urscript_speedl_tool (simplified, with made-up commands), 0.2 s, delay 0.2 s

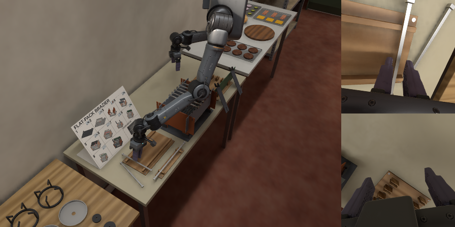R 33 1211 1754, 0 100 0, -28 0 96, 94. L -192 1331 1030, -14 97 -22, -53 -26 -80, 22. Base. Camera 1389, 0 69 72, 100 0 0

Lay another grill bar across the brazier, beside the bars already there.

right: speedl(in_tool([0.000, 0.000, 0.000, 0.00, 0.00, 0.00]), a=5)
right: rq_move(0)
left: speedl(in_tool([0.004, -0.003, 0.098, 0.00, 0.00, 0.00]), a=5)
left: rq_move(195)
set_base([0.000, 0.000, 0.00])
